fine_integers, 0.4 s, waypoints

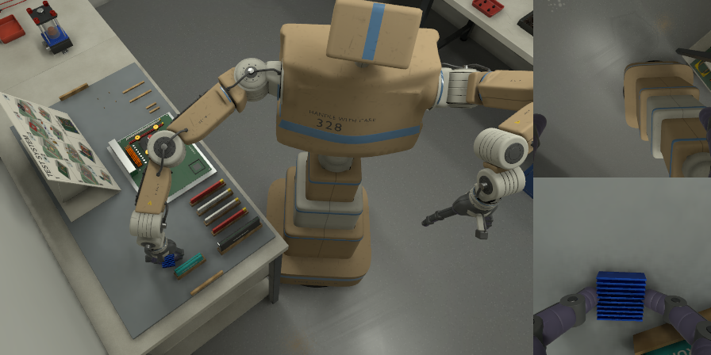R 401 -539 25, 0 0 -100, -25 97 0, 35, tips 0 -27 146, 0 24 146. L 369 254 360, 0 0 -100, 0 -100 0, 126, tips 0 75 146, 0 -74 147. Base. Camera 806 -195 1388, -47 -3 -88, -6 100 0
40093,-53936,2546,-3908,31140,20,3451,0,-2712,14562,0,2399,14603,36888,25359,36041,-31402,15,25,12610,0,7456,14602,0,-7404,14656,0,0,0

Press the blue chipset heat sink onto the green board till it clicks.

39565,-53465,4546,-3971,31194,-31,1951,0,-512,13762,0,-701,13303,36822,25343,36057,-31412,15,9,12610,0,7456,14602,0,-7404,14656,1,4,0
